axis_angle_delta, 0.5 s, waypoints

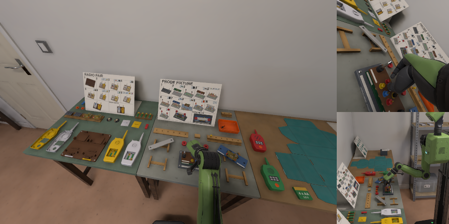R 472 -124 67, 16 -18 -97, 92 38 9, 8, tips 15 30 124, 15 61 126, 7 45 65, -10 42 57. Base. Camera 133 2 699, 73 2 -69, 2 -100 0

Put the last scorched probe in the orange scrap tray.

position: -0.2 -1.3 2.4; rotation: 0.50 0.33 -0.80 13.3; gripper: 0.5; thumb: 0.0 0.2 0.0; index: 0.0 0.0 0.0; middle: 0.0 -0.3 0.7; ring: 0.0 -0.2 0.8
